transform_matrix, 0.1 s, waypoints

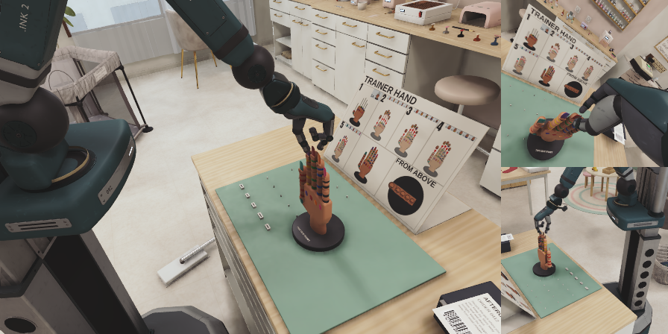R 555 115 275, 0 7 -100, 100 10 0, 5, tips 15 33 124, 16 62 125, 7 43 71. Base. Camera 465 -512 685, -7 81 -58, 99 0 -12
matrix: -0.096 0.995 -0.005 0.555 0.993 0.096 0.071 0.115 0.071 0.002 -0.997 0.275; gripper: 0.005; thumb: 0.015 0.033 0.124; index: 0.016 0.062 0.125; middle: 0.007 0.043 0.071
base: 0.000 0.000 0.000

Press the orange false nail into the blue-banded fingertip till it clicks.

matrix: -0.096 0.995 -0.011 0.557 0.993 0.097 0.065 0.112 0.066 -0.005 -0.998 0.288; middle: 0.007 0.043 0.073
base: 0.001 0.000 -0.001
